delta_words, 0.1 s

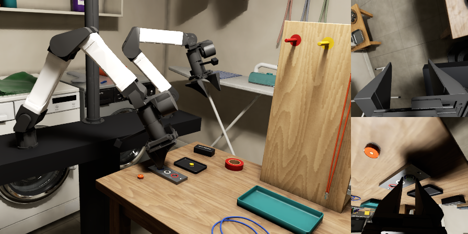R -24 468 953, 49 87 -4, 8 0 100, 26. L 180 301 1350, 40 91 -9, -76 28 -59, 75. Camera 493, 2 30 95, 100 -6 0

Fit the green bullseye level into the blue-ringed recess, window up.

R left 1 up 3 tipaway 0 open 4 L right 0
